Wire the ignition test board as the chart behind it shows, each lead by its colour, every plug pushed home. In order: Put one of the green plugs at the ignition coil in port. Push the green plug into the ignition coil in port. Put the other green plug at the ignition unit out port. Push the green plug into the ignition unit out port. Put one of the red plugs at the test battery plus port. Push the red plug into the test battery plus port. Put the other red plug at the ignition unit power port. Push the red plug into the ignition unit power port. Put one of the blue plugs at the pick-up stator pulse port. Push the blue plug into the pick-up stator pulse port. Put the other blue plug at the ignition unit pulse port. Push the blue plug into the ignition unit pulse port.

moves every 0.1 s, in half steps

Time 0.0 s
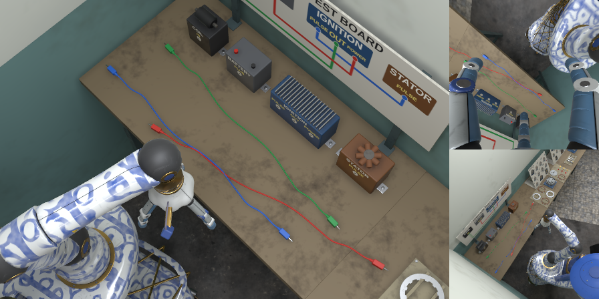C567 R460798346500600500416500554142t500418647i571541647m429541647e389755311

hold
R500508520500504502500t500506500i495497500m505497500
R498522551496512507500t500512500i490494500m510494500
R498532577493518513500i490494500m510494500
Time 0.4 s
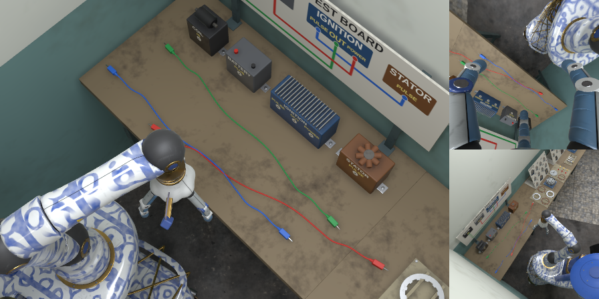C567 R460800351498600499418499557136t500424647i566538647m434538647e390754315

R497538591493524515500t500509499i491495499m509495499
R498542598494526517500t500506500i491495500m509495500
R498542598496528518500t500505500i490495500m510495500
R498542600498528518500t500506500i490494500m510494500
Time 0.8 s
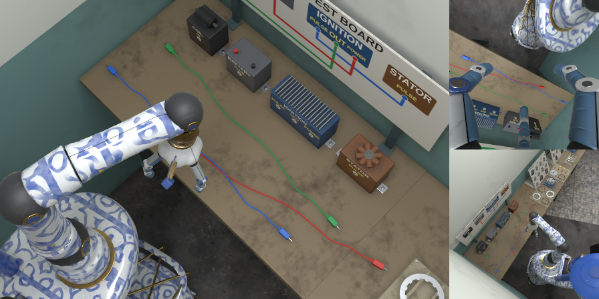C567 R459810374483598495433492574108t500435647i553531647m447531647e397751336

R498542598498528518500t500507500i490494500m510494500
R498544596500528518500t500508500i490494500m510494500
R498544598500528518500t500508500i490494500m510494500
R498544596502528519500t500508500i490494500m510494500
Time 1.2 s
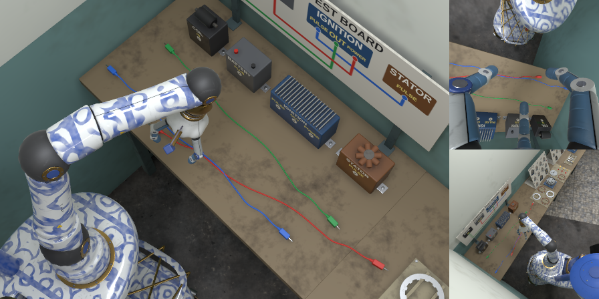C567 R458818392471596498448486584087t500443647i542524647m458525647e403755358

R498544596502528519500t500508500i490494500m510494500
R498546596504528519500t500509500i489494500m511494500
R497546595505528517500t500509500i489494500m511494500
R497546595507528518500t500512500i489494500m511494500
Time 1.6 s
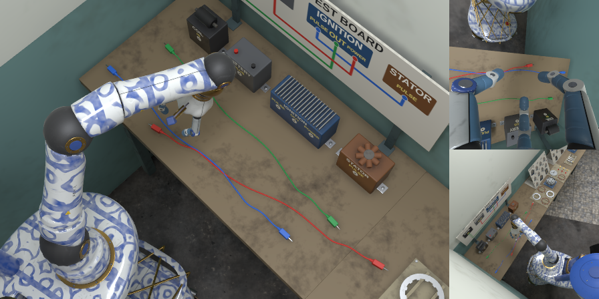C567 R456829416457590507471479594059t500455647i529517647m471517647e410762374

R497546595507528518500t500512500i490494500m510494500e529542557
R499548594508528518500t500512500i495497500m505497500e526542552
R497548593508530518500t500512500i496498500m504497500
R497548593510530519500t500509500m501499500
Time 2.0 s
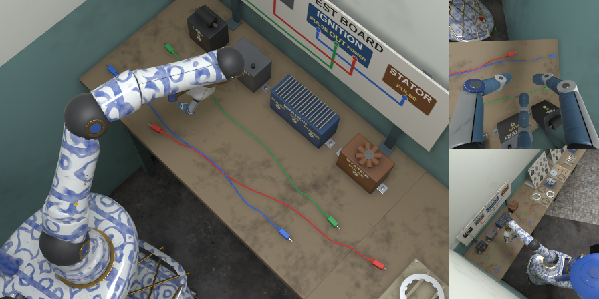C567 R455840436447583520495473596037t500470647i522513647m478512647e416772386

R497550591511530517500t500508497i488493495m512493495
R497552591511530515500t500502500i499499500m501500500
R495552593513530515500t500503499i496497498m504498498
R495552591515530515500t500510497i490494495m510494495
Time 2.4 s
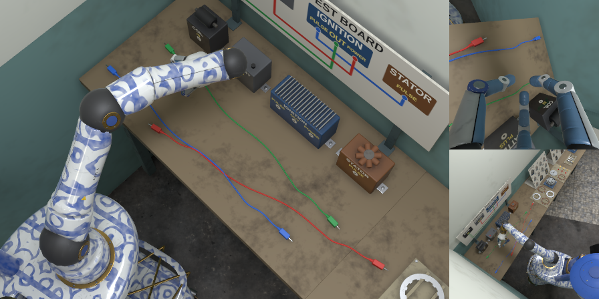C567 R454849454444575535515468594027t500474646i517510646m483510646e421781393

R494554589515530515500t500501501i503502501m497502501e510540531
R492556586516530513500t500501500i501501500m500500501
R492560586516530513500t500496503i509505504m491505504
R492562580516528512500i505503502m495503502
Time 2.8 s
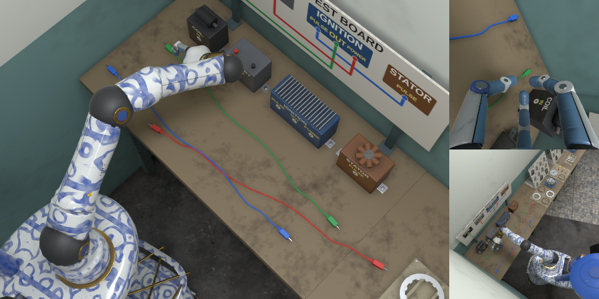C567 R452862474445565553538463585024t500478646i517509645m484509646e424790399

R491564574514526509500t500499501
R490558559511520506500
R491550541
R493534523
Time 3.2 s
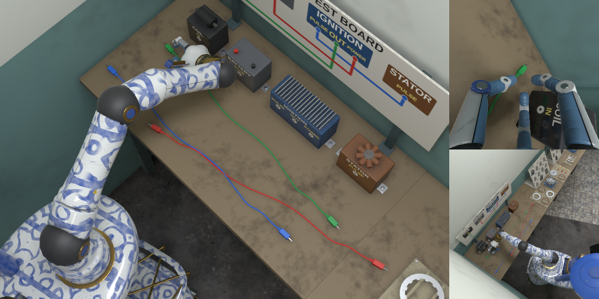C567 R450876487449558564551460576030t500477647i520511647m480512647e425798404

R496516511
hold
hold
R502498500
hold
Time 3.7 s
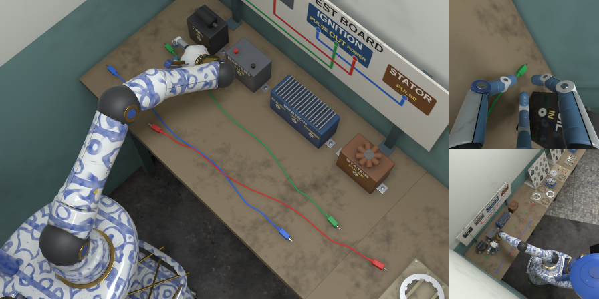C567 R450877488450557564551459576030t500477647i520511647m480512647e425800405

R498500502
R488502510
R479506520
R475510523e483510515
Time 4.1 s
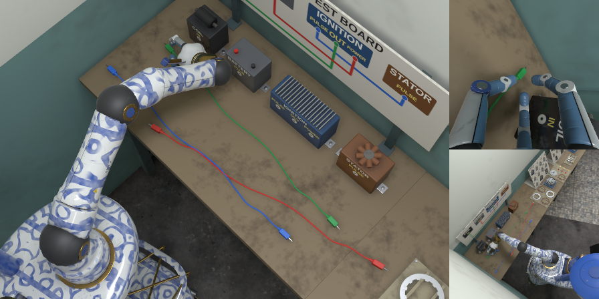C567 R447878491450558564551459576030t500477647i520511647m480512647e424800406

R475512523500498500500
R477514522
R482516519t500504500i497498500m503498500
R487516512t500505500i496498500m505497500
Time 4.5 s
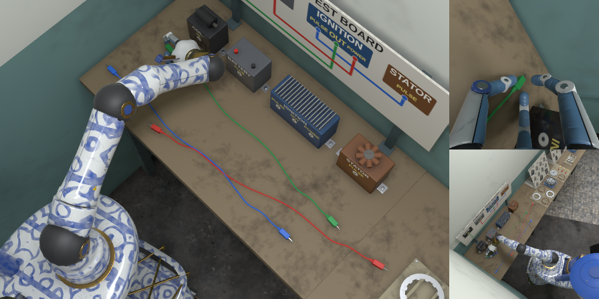C567 R442880495449558564550459577030t500477647i520511647m480512647e422803408

R492514507t500505500
R497510504t500505500i496498500m505497500
Rt500504500i496498500m504498500
R500502500t500504498i495497498m505497497
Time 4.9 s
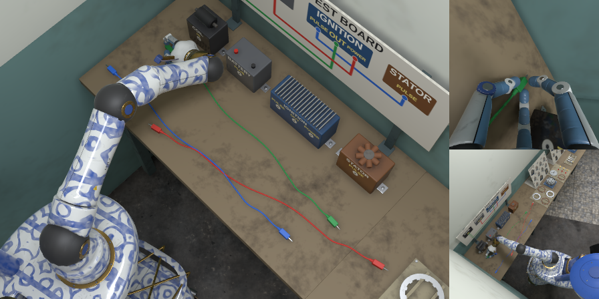C567 R441883496449558564550459576018t500484647i515509647m486508647e422805409

R500502500t500510495i488493494m512493493
R500506500t500512493i485491491m516490490
Rt500511495i489494494m512491493
R500494498t500510495i494496496m511488493
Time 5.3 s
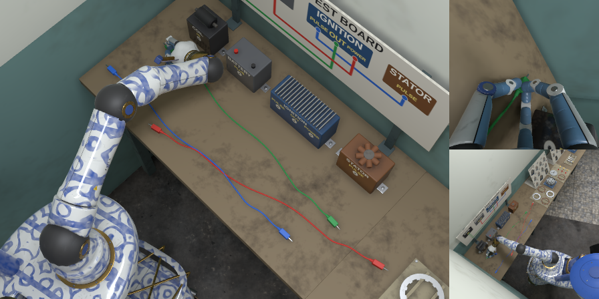C567 R441884496449558564550459576004t500487645i503501640m491510645e422805409

R500482498i498499499m509487493
R500472500t500509496
R500468500t500508496i500501500m507487494
R500472500t500508497
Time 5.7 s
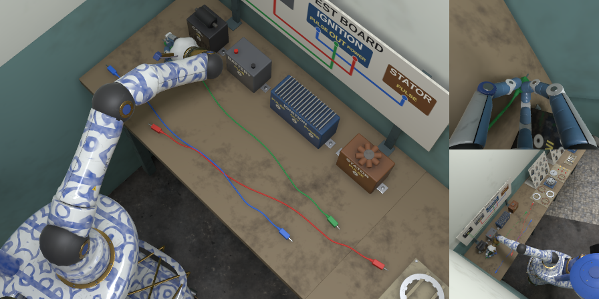C567 R442878496449558564550459576004t500486645i502501640m490509645e421802408

R500478500t500507497i501502501m505488495
Ri502501501
R500496500t500507497m504490496
Ri502501502
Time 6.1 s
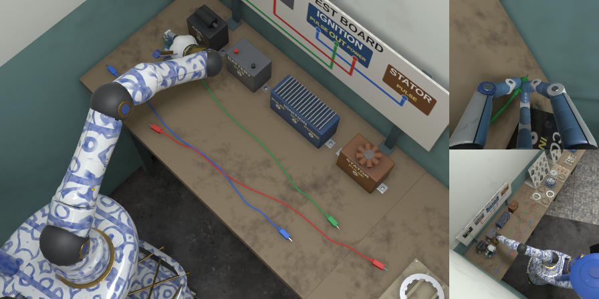C567 R441876496449558564550459576005t500485646i504502641m489508645e421800408

Rt500506497m503491497
R498496500502502500500i502501501
R497486495502514500500m503492497
R494476491500526500500t500506497i502501500m503492497
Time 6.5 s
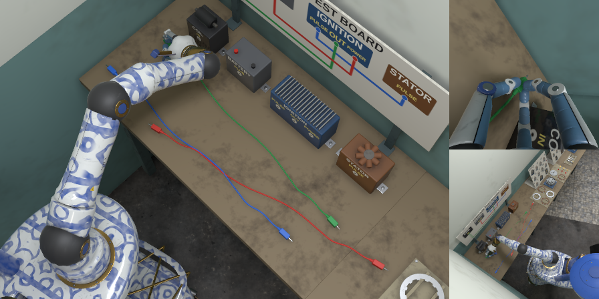C567 R441875496452557567553459574008t500485646i505503642m488507646e419798407

R491472486500532500500i502501501m503493497e455438480
R493470486500536500500t500507497i500500501m505492496
R493472486500538500500t500508496i498499499m507491495
R493472484502540500500i497498498m508490494
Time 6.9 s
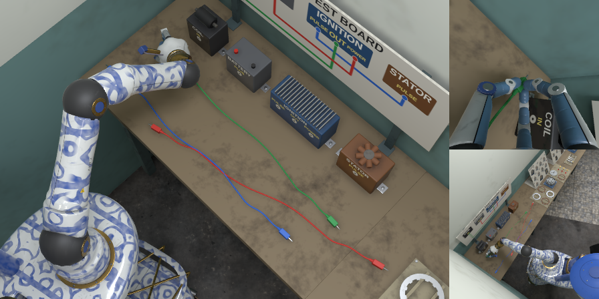C567 R440868493473556578573459554008t500486646i506503642m487507646e410784401

R493474482502540500500m508491495
R496474481500538500500m507491495
R496476479500538500500
R499480477500538500500
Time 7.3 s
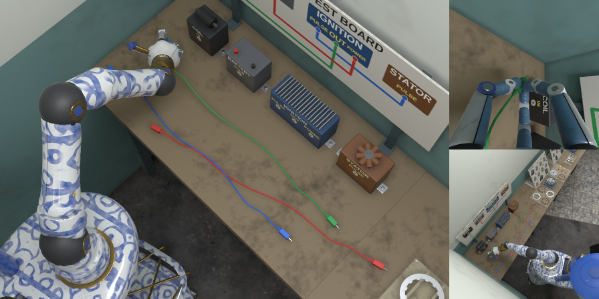C567 R440863488497555584586459530006t500486646i504502641m487507646e402774394

R503488476500538498500
R509496475500540498500m508490495
R515506479500540500500
R517514485500540500500
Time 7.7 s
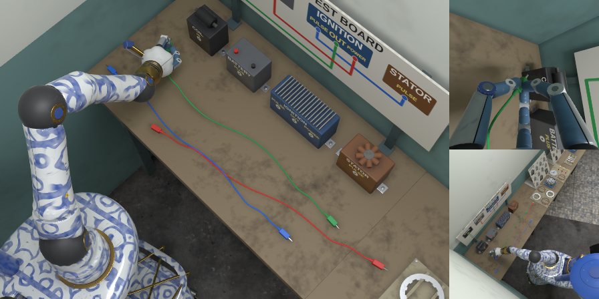C567 R443863483520555581591459505006t500486646i504502641m487507646e393770390

R520520494500540498500e429526528
R518522500500540498500e412542541
R519522508500540498500e402560547
R520520514503540496500e394576547
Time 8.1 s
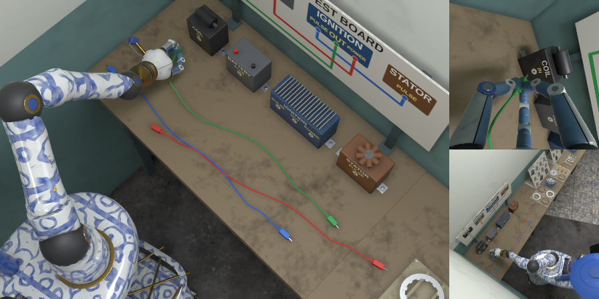C567 R448868483543555572589459479006t500486646i504502641m487507646e377777397

R519516518503540496500e399586542
R518512520503536496500t500507497i501501501m507491495e421582535
R521512525501528496500e457568532
R523512527501518496500e484550527
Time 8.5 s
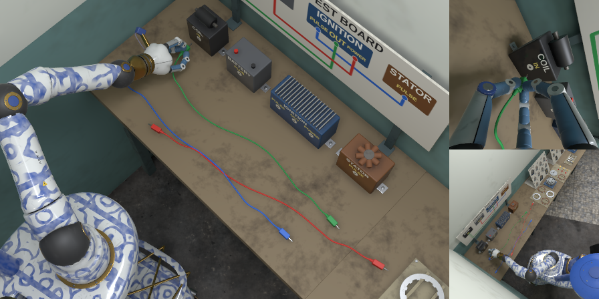C567 R452870486557554561582459460007t500486646i505503641m487507646e363792404

R517508518500510498500e494532517
R507502508t500506497m506491495e496516507
Re495508503
hold
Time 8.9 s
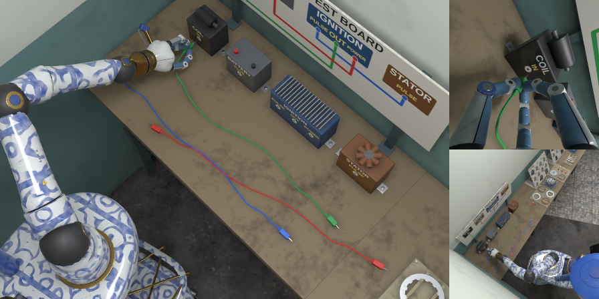C567 R454871489560554559580458456007t500485646i505503642m488507646e362796407

Rt500507497m506492496
R500500500500502498500
Rm507491495
hold
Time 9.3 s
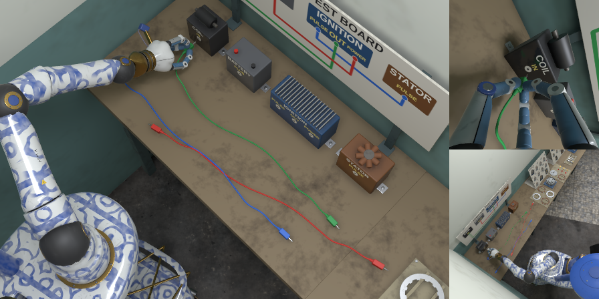C567 R454871489561553558579457456007t500485646i505503642m487507646e361797407

R502500502m506491495
R504500511
R504502519
R507504516
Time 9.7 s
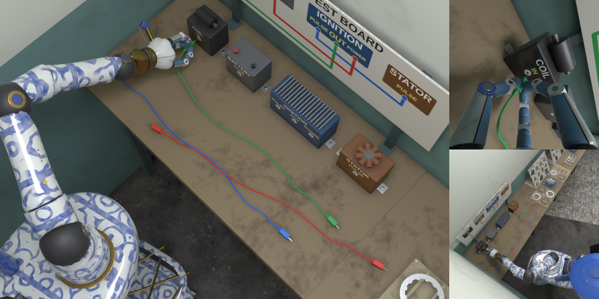C567 R455872491562553558579457456007t500485646i505503642m487507646e363798408

R509504508
R510506502
R508506502
R505502503
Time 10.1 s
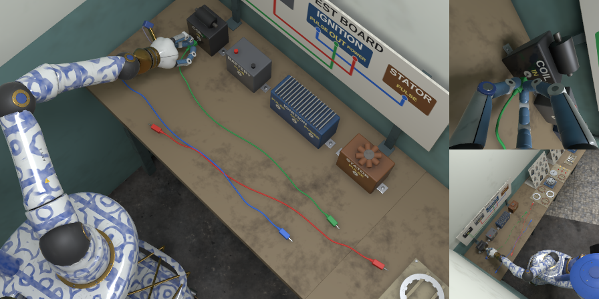C567 R457873492561553558579457456007t500485646i505503642m487507646e364799409

R503496505t500509495i497498498m509489493
R504496503t500515492i491495493m516486488
R505498503t500516492i490494493m517485487e502504502
R507498506t500516492i491495494m518484487e504504503
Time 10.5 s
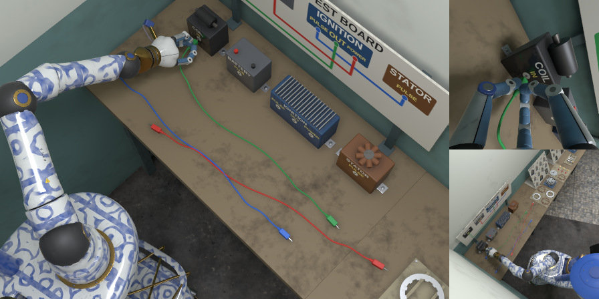C567 R457873493561553558579457456003t500487645i499500638m489508645e365799409

R507498508t500516492m518483486e505502503
R507496508i495497497e507502504
R506498509m518483487e505504503
R507500506t500515492i496497497m517483487e504506503
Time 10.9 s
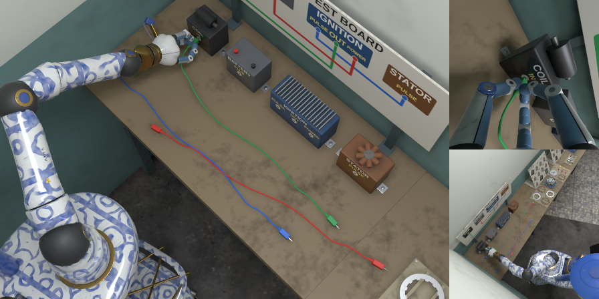C567 R458872494561553558579457456003t500487645i499499638m488508645e366800410

R507502504i497498497m516484488e501508504
R507504504t500514493i497498498e499510506
R507504504m515484489e499512506
R504502501e497510504
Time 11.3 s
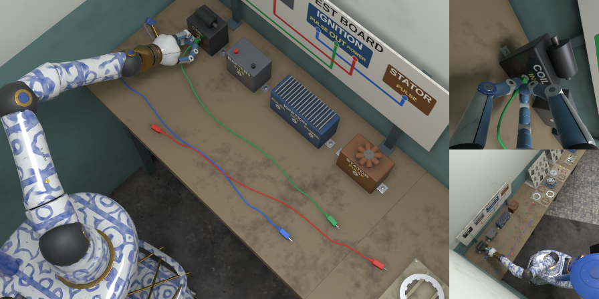C567 R458872494561553558579458456003t500486645i499499638m488507645e365801410

R502500500e498504502
Re500504502
hold
Rt500513494i497499498m514484490
hold
Rt500509496i498499499m510490494
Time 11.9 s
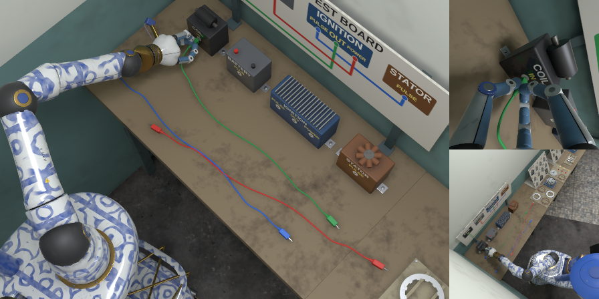C567 R458872494561553558579458456004t500486646i498499638m488507646e365801410

Rt500503499i499500500m503497499
Rt500499500i501500500m499500500
Ri502501500m499501499
Rt500498499i503501500m498501499
Rt500498499i503502500m498501499
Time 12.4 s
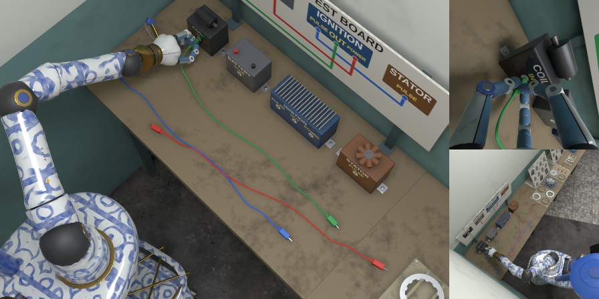C567 R458872494561553558579458456006t500484646i500500638m486509646e365801410

Rt500496500i504502501m497501500
Rt500497500
Ri507504503
Ri510506506m498501501
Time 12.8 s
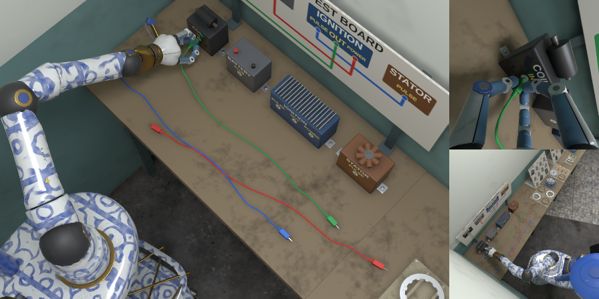C567 R458872494561553558579457456013t500481646i504502639m484510646e365801410

R496500497t500499501i511507507
R485504485505500497500i510506506
R474506476508500493500t500499501
R481500484i504502501e446544495
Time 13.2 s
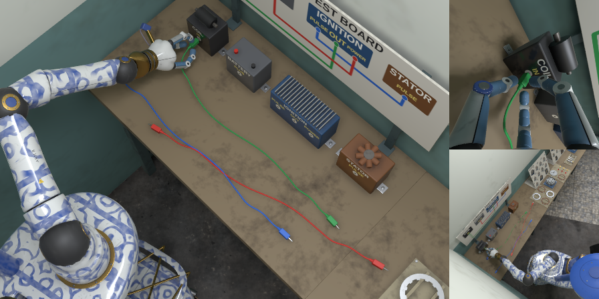C567 R455873491563550560578457455024t500479647i516509646m482511647e357806409

R495500495502500498500e476526499
Re494508501
R500500500t500504500i498498500m503498500
Rt500505500i497498500m504497500
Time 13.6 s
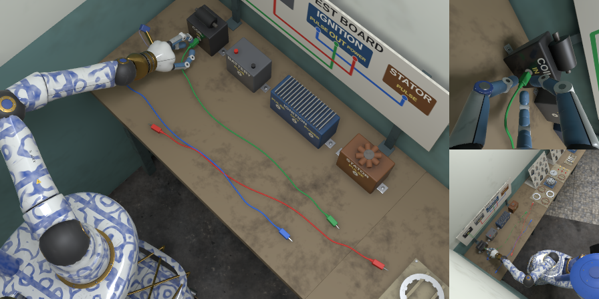C567 R455873491563549560578457454022t500481647i517509646m483510647e355809409

Rt500505500m504497500
Rt500505500i496498500m504497500
Rt500505500i496498500m505497500
Rt500505500
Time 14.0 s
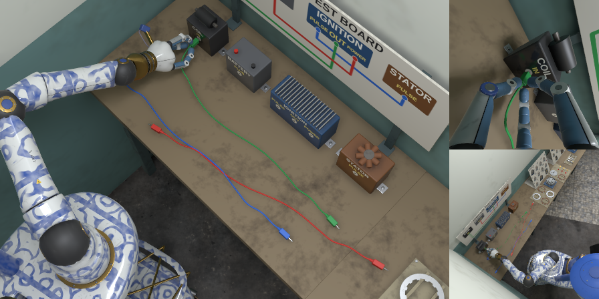C567 R455873491563549560578457454011t500487647i513507646m488507647e355809409

Ri496498500m504498500
Rt500503499i497499499m504498498
Rt500507497i491495496m509495495
R505500505t500501499i499500499m502499499
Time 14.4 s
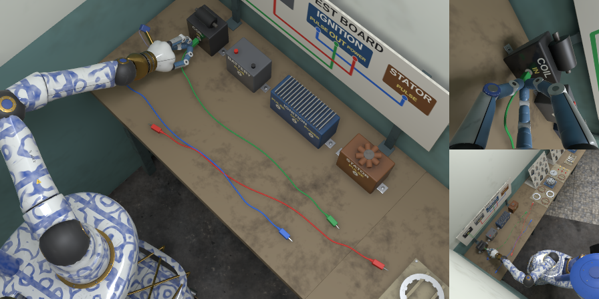C567 R455873491563549560578457454000t500492646i507504645m493504645e355809409

R511500508t500503498i497498498m504498498
R512500511t500503498i497498498m505497498
R512502511t500505498
R514500511
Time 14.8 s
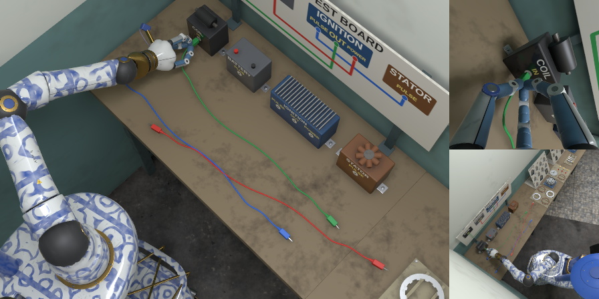C567 R455873491562550560578457455001t500491646i506504644m492504645e356809410

R516500512
R516500512
R512500509
hold
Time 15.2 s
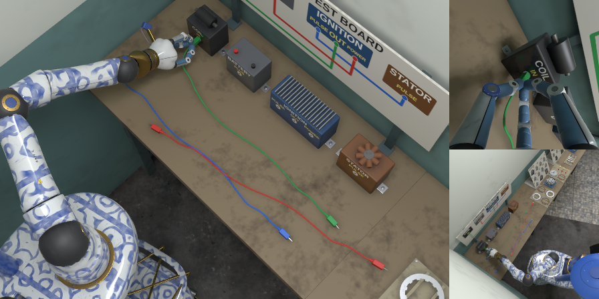C567 R456872492562550560578457455001t500491646i506504644m492504646e357808410

R511500508
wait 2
R509500504t500504498
R506500501502500498500t500499499i502501500m501500498
R504500501t500491500i509505502m493505500
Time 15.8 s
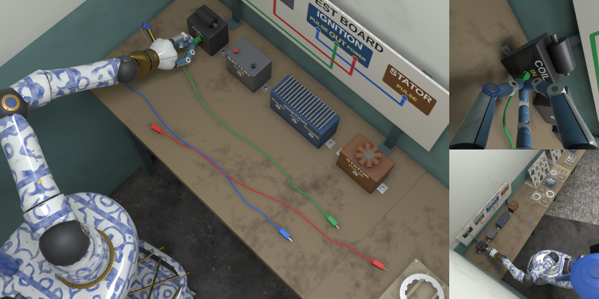C567 R456872492562549561578457455001t500491646i506504644m492504646e357808410

R500500498t500486501i513508503m488508501
Rt500486502i512507503
R495498495
R486482479500502500500t500497500
